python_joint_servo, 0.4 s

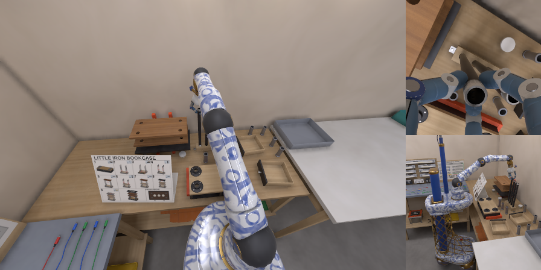R joints -16 51 -20 44 17 74 92, 718 96 1104, 23 4 -97, 0 -100 -4, 15, tips 0 -15 145, 13 8 145, -14 8 145. Torso joints 583. Base. Head -6 46. Camera 21 143 1609, 69 -7 -72, -10 -100 0
arm.servo_j([-0.274, 0.889, -0.347, 0.760, 0.298, 1.290, 1.610])
arm.gripper.move(0.015)
arm.move_thumb(0.000, -0.015, 0.145)
arm.move_index(0.013, 0.008, 0.145)
arm.move_middle(-0.014, 0.008, 0.145)
torso.move(0.583)
base.move(0.000, 0.000, 0.000)
head.move(-0.100, 0.797)

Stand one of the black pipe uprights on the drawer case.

arm.servo_j([-0.298, 0.715, -0.351, 0.833, 0.269, 1.348, 1.558])
arm.gripper.move(0.026)
arm.move_thumb(0.000, 0.015, 0.125)
arm.move_index(-0.021, -0.013, 0.114)
arm.move_middle(0.021, -0.013, 0.114)
